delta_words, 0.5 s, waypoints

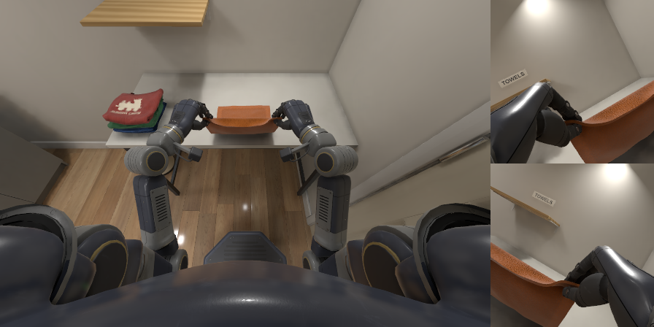R 100 381 391, -35 71 61, -13 -68 72, 0, tips 15 36 126, 20 51 126, 2 51 127, -12 46 122, -27 86 110. L -119 380 393, 35 71 61, -13 69 -72, 0, tips 15 -36 124, 22 -47 125, 7 -48 126, -12 -47 122, -27 -79 109. Base. Head 0 60. Camera 584, 0 87 50, 100 0 0

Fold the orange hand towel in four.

R up 28 away 41 tipnear 2 cw 1 tipright 1t504533485i499481491m502489494r500500500l500503499 L up 27 away 40 tipnear 3 ccw 1 tipleft 1t503472488i497515492m498509495r500500499l500501500 E500499
